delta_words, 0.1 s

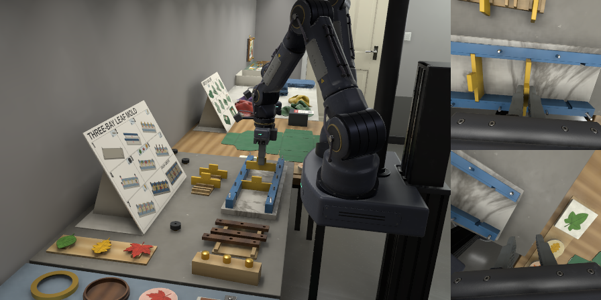R 171 438 1581, 0 100 0, -40 0 91, 34. L 138 484 1378, 0 100 -1, 21 1 98, 7. Base. Camera 570, 1 31 95, 100 -3 0

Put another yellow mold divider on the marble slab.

R right 0 L down 2 close 7 B500500500
